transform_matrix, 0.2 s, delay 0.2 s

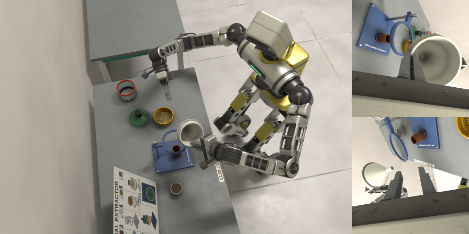R 496 -141 230, 21 81 -55, -30 -48 -82, 34. L 535 140 261, 31 -77 -56, -15 -62 77, 4. Base. Camera 839 631 1482, -22 -46 -86, -86 52 -6
right matrix: 0.931 -0.303 0.205 0.496 -0.335 -0.478 0.812 -0.141 -0.148 -0.824 -0.547 0.230; gripper: 0.034
left matrix: 0.940 -0.150 0.307 0.535 0.152 -0.620 -0.770 0.140 0.306 0.770 -0.560 0.261; gripper: 0.004
base: 0.000 0.000 0.000

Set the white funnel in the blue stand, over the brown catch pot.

right matrix: 0.964 -0.169 0.204 0.495 -0.263 -0.704 0.659 -0.168 0.033 -0.690 -0.723 0.203
left matrix: 0.926 -0.220 0.307 0.556 0.005 -0.806 -0.591 0.122 0.377 0.549 -0.746 0.272; gripper: 0.000
